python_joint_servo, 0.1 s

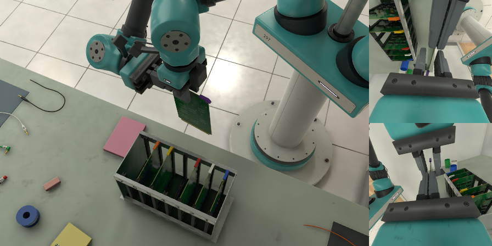R joints 0 51 89 -111 -92 48, 675 -24 291, -30 95 14, 95 31 -7, 1. L joints -29 44 73 -19 79 -37, 662 22 300, -8 7 -99, -95 -30 6, 22. Camera 938 375 922, -31 -40 -86, -79 61 0
right.servo_j([-0.003, 0.889, 1.545, -1.929, -1.610, 0.841])
right.gripper.move(0.001)
left.servo_j([-0.500, 0.770, 1.278, -0.325, 1.387, -0.641])
left.gripper.move(0.022)

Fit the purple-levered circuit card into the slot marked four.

right.servo_j([-0.003, 0.889, 1.546, -1.928, -1.611, 0.841])
right.gripper.move(0.000)
left.servo_j([-0.499, 0.772, 1.281, -0.324, 1.386, -0.641])
